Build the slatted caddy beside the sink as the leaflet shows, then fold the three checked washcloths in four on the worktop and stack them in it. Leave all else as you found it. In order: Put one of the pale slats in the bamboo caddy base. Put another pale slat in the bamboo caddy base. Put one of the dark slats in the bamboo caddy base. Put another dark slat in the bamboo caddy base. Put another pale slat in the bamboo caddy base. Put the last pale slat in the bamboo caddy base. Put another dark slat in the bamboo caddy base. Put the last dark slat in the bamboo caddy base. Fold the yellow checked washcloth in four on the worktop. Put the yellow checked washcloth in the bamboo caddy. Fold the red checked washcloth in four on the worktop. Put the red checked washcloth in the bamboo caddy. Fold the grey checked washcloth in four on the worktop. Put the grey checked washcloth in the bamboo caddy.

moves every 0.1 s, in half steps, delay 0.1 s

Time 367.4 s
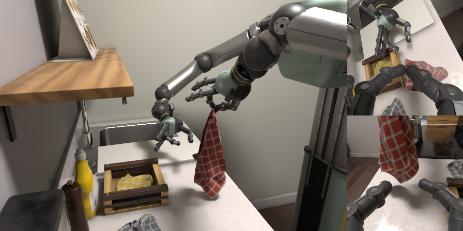C520 R510602462542521412410499456035t500473645i523601630m500526647r477603629e537544565 L531557428471570566588547489000t500510645i523422645m500494646r477421645e613518339

R512500503500494500500 L498498496500526500500
R510498501502494500500 L498498496500524500500
R510498501502494498500 L496498496500522500500
R508500501 L498498496500520500500
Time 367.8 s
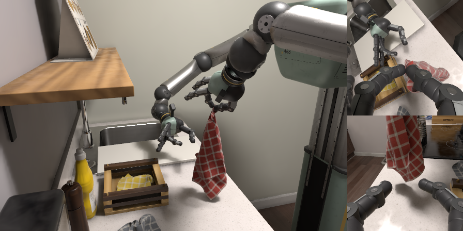C520 R512602462546521414412499453035t500473645i523601630m500526647r477603629e536542563 L530557427486569571583547471000t500510645i523422645m500494646r477421645e606517342

R506500501500496500500 L498498498500518500500
R506498501 L500498498498514500500
R506498501500498500500 L502496500498510500500
L502498500500508500500e487490507
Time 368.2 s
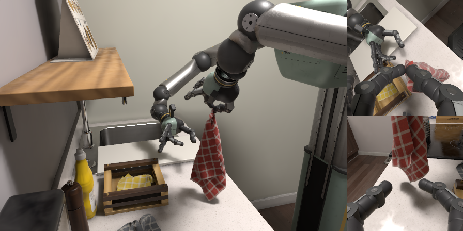C520 R512602461548521415413500451035t500473645i523601630m500526647r477603629e536542563 L530557426494570572580547461000t500510645i523422645m500494646r477421645e602516344

R506498503 L502500500e490488503
L502498498500502500500e494488501
L502498500
hold
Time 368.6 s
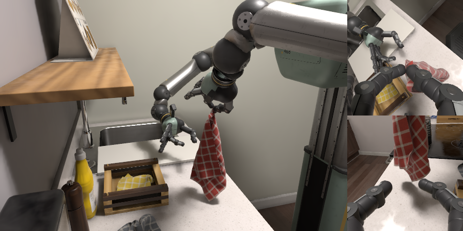C520 R513602462549521415413500450035t500473645i523601630m500526647r477603629e536542563 L530557426497570572578547458000t500510645i523422645m500494646r477421645e601514344

R502498500
hold
hold
L504498502
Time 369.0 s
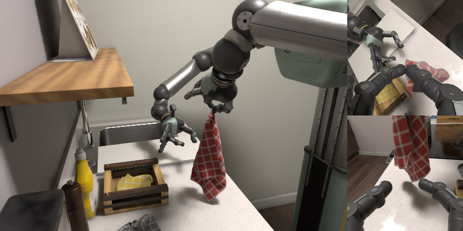C520 R513602462549521415413500450035t500473645i523601630m500526647r477603629e536542563 L529556426497570572578547458000t500510645i523422645m500494646r477421645e601513344

hold
hold
hold
hold
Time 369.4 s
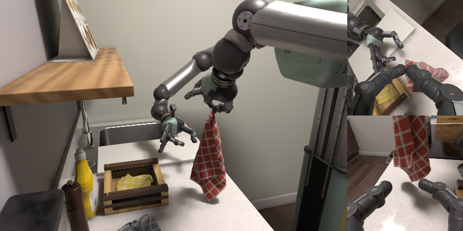C520 R513602462549521415413500450035t500473645i523601630m500526647r477603629e536542563 L530556426497570572578547458000t500510645i523422645m500494646r477421645e601513344

hold
hold
hold
hold
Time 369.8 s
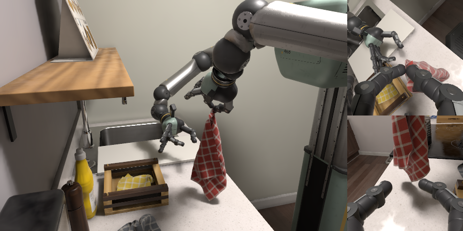C520 R513602462549521415413500450035t500473645i523601630m500526647r477603629e536542563 L530556426497570572578547458000t500510645i523422645m500494646r477421645e601513344

hold
hold
hold
R504498498t500502500m500497500
R507498493t500505499i500501499m500492498r500498501
